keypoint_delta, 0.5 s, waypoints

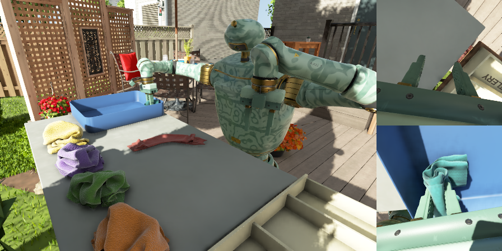R -207 373 1162, 9 99 -10, -62 13 77, 19. L 208 260 591, 0 100 0, 86 0 -51, 50. Base. Camera 1232, 0 39 92, 100 -1 0

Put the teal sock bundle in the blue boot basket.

R484505518518488475525497467 B500500500
